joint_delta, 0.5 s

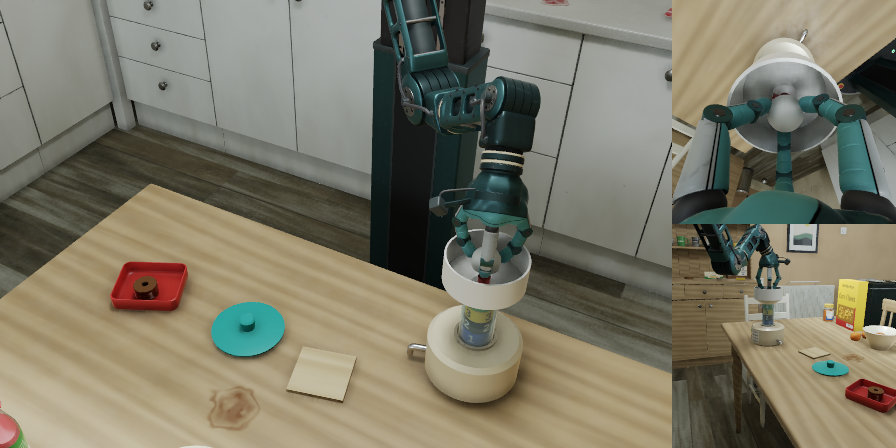R joints -54 31 92 -21 -89 -152, 408 383 260, 0 0 -100, -94 -34 0, 37, tips 0 -25 152, 24 14 152, -24 14 152. Torso joints 766. Camera 1231 670 1009, -64 -44 -63, -56 83 -1

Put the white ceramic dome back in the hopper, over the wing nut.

R500486470499542516485t500518492i476488488m524487488
